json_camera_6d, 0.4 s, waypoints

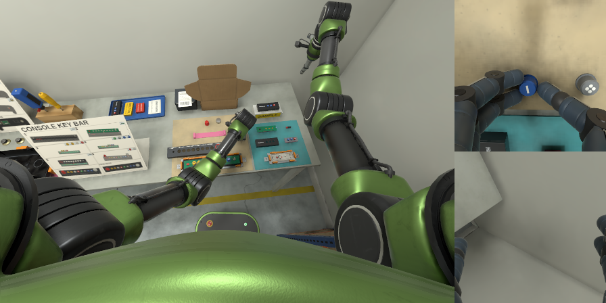R 375 -456 798, 14 -33 94, 14 -93 -34, 126, tips 0 -75 146, 12 74 147, -12 74 147. L 77 -89 946, 0 47 88, 0 -88 47, 14, tips 0 16 145, 12 -15 146, -12 -15 146. Camera 835, 0 -43 -90
{"right": {"position": [0.375, -0.456, 0.798], "rotation": [-0.981, -0.176, 0.082, 0.138, -0.929, -0.344], "gripper": 0.126, "thumb": [0.000, -0.075, 0.146], "index": [0.012, 0.074, 0.147], "middle": [-0.012, 0.074, 0.147]}, "left": {"position": [0.077, -0.089, 0.946], "rotation": [-1.000, 0.003, 0.003, -0.001, -0.882, 0.470], "gripper": 0.014, "thumb": [0.000, 0.016, 0.145], "index": [0.012, -0.015, 0.146], "middle": [-0.012, -0.015, 0.146]}}

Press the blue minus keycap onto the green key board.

{"right": {"position": [0.374, -0.456, 0.799], "rotation": [-0.981, -0.176, 0.082, 0.138, -0.929, -0.344], "gripper": 0.126, "thumb": [0.000, -0.075, 0.146], "index": [0.012, 0.074, 0.147], "middle": [-0.012, 0.074, 0.147]}, "left": {"position": [0.077, -0.088, 0.947], "rotation": [-1.000, 0.004, 0.003, -0.002, -0.883, 0.470], "gripper": 0.000, "thumb": [0.000, 0.014, 0.145], "index": [0.012, -0.012, 0.146], "middle": [-0.012, -0.009, 0.146]}}
